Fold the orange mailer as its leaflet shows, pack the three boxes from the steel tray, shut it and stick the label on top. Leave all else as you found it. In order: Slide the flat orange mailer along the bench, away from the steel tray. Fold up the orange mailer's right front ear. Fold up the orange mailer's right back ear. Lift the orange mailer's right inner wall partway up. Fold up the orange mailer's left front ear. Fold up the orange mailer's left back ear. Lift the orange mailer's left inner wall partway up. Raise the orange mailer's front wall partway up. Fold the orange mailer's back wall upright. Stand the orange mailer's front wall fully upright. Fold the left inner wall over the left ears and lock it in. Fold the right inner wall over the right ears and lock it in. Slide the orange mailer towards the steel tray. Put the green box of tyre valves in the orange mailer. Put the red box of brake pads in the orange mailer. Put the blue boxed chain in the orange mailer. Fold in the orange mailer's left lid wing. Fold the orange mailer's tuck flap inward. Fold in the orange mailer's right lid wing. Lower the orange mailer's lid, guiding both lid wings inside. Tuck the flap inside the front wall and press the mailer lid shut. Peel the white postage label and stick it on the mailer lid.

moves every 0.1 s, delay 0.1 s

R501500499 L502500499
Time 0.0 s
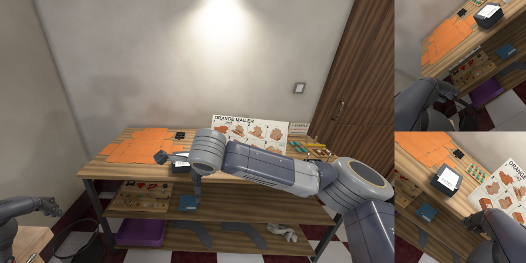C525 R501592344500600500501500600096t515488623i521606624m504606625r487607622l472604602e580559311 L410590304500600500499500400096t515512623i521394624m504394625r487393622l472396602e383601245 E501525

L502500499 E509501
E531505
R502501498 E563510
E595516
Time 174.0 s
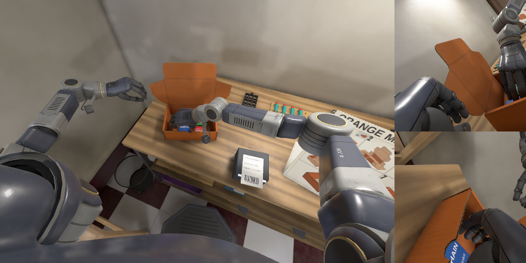C557 R484649354494594534400492503065t516507625i522587626m504586625r487587622l473589609e580584303 L439622373558579520425562475005t515463624i521443625m504443625r488442622l472441609e389592283 E509557

hold
hold
Re499512495
R500499498e498526489
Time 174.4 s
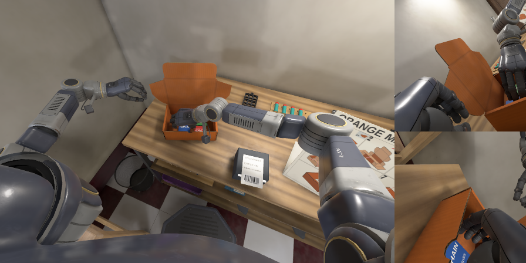C557 R484649354494594534400492503065t516507625i522587626m504586625r487587622l473589609e580585303 L439622373558579520425562475005t515463624i521443625m504443625r488442622l472441609e389592283 E509557

Re496532485
R501499499e493532484
R501499499501500500500e490530484
Re488528484
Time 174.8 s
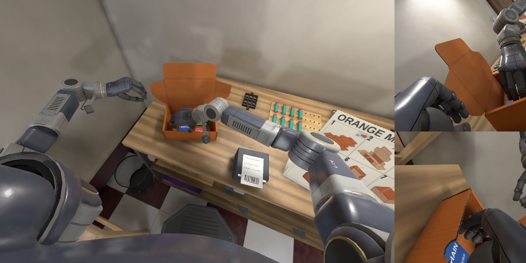C557 R484649354493594534400492503065t516507625i522587626m504586625r487587622l473589609e579597297 L439622373558579520425562475005t515463624i521443625m504443625r488442622l472441609e389592283 E509557

Re485527484
Re483525485
Re482522485
Re481519486
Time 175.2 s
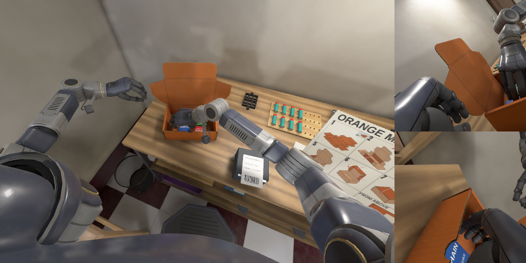C557 R484649354493594535400492503065t516507625i522587626m504586625r487587622l473589609e573609290 L439622373558579520425562475005t515463624i521443625m504443625r488442622l472441609e389592283 E509557

Re480517486
Re479515487
Re485510491
hold
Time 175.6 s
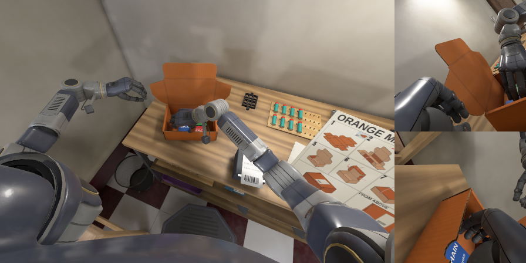C557 R484649354493594535400492502065t516507625i522587626m504586625r487587622l473589609e565617283 L439622373558579520425562475005t515463624i521443625m504443625r488442622l472441609e389592283 E509557

hold
hold
hold
R501499499 Le506509501
Le510517501
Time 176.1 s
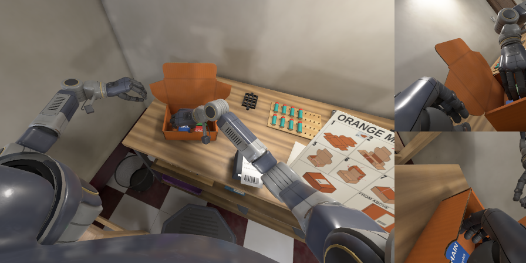C557 R484649354494594535400492503065t516507625i522587626m504586625r487587622l473589609e563618282 L439622373558579520425562475005t515463624i521443625m504443625r488442622l472441609e389592283 E509557

Le512518502
Le512516502
Le512514503
hold
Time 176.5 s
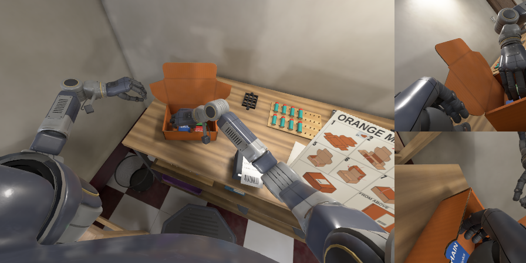C557 R484649354494594535400492503065t516507625i522587626m504586625r487587622l473589609e563618282 L439622373558579520426562475005t515463624i521443625m504443625r488442622l472441609e394599283 E509557

hold
hold
R500501500493499498500 L502499508
R500503501486499496500 L504499518
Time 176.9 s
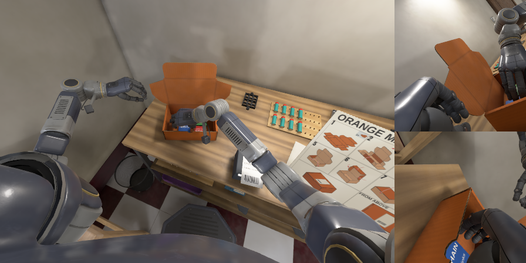C557 R484649354494594533400493502065t516507625i522587626m504586625r487587622l473589609e563618282 L439622373558579520425562475005t515463624i521443625m504443625r488442622l472441609e396601284 E509557

R500503502484499496500 L506499522
R500503502484499496500 L507499519
R500504501485500497500 L511498512
R500506500487500499500 L516499505
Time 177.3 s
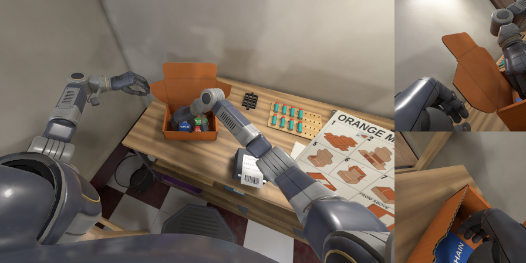C557 R484651354500600510400500502065t516507625i522587626m504586625r487587622l473589609e559611291 L441622382559579520426562475005t515463624i521443625m504443625r488442622l472441609e399598292 E509557

R501508499492500500500 L520499500
R501508499 L521498495
R501506499 L514499485e497508487
Ri499500500 L507500476e493510478
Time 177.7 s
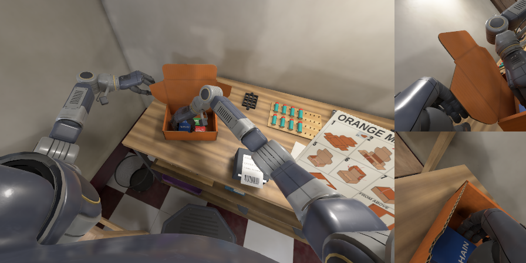C557 R483654354500600500400500502064t516507625i522587625m504586625r487587622l473589609e555607295 L449622382558579520425562475005t515463624i521443625m504443625r488442622l472441609e400599293 E509557

Rt499500500 L504502472i501500500e494513474
L506502472e497514475
Rt499500500i499500500m500502501 L512502474500500500500e499513476
L518501477500499499500
